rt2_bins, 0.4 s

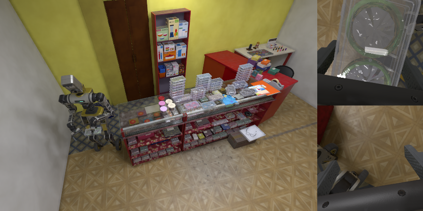R 267 -134 747, 25 32 -91, 79 -62 1, 110. L 265 74 854, 6 -34 -94, -99 -17 0, 100. Base. Camera 1474 948 2359, -74 -2 -68, 2 100 -5

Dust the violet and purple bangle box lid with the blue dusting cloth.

0 128 128 128 128 128 128 0 128 128 128 128 128 128 39 217 131 143
